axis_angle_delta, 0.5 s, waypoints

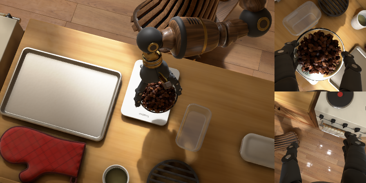R 693 -254 206, 15 41 -90, 94 -35 0, 126, tips 0 -75 145, 23 74 147, 0 74 147, -23 74 147. L 444 531 135, 10 44 -89, 99 -9 7, 126, tips 0 72 145, 23 -67 147, 0 -74 146, -23 -60 147. Camera 685 842 1424, -14 -26 -96, -87 49 -1

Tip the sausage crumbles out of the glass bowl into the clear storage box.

right position: 0.1 -0.1 -0.1
left position: -0.2 2.4 0.2; rotation: -0.34 0.03 0.94 20.5; gripper: 11.3; thumb: 0.0 -3.3 0.5; index: 0.0 1.9 0.3; middle: 0.0 1.5 0.5; ring: 0.0 1.9 0.2
